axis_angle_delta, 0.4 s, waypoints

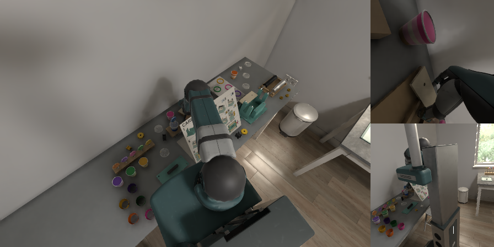R 670 -230 874, 17 -54 -83, 95 30 0, 41, tips 15 8 124, 15 84 125, 6 44 74. Base. Head -28 58. Camera 1 141 1873, 47 -25 -85, -47 -88 0

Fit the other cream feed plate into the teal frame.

position: 0.0 0.0 0.0; gripper: 3.4; thumb: 0.0 0.5 0.0; index: 0.0 -0.8 0.0; middle: 0.0 0.0 0.0
base: 0.0 0.0 0.0
